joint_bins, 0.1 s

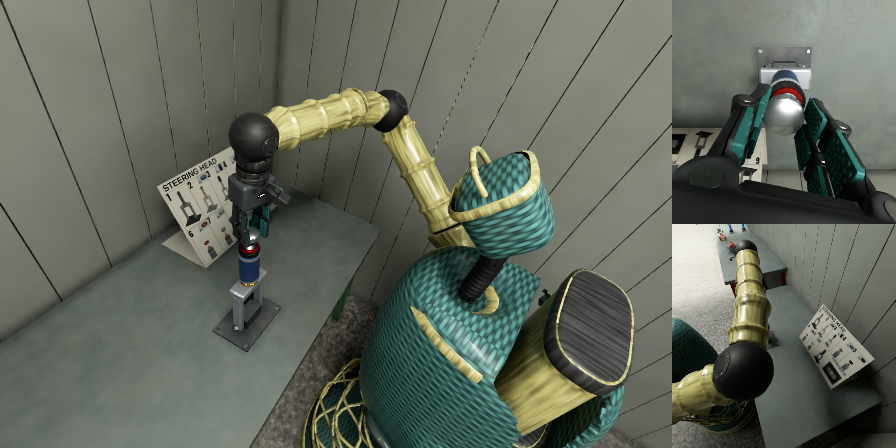R joints 125 8 95 100 125 93 -84, 491 221 365, 1 1 -100, 3 100 1, 37. Torso joints 401. Camera 65 564 887, 40 -65 -65, -74 -64 18

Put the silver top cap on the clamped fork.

127 127 127 128 127 127 128 1 128
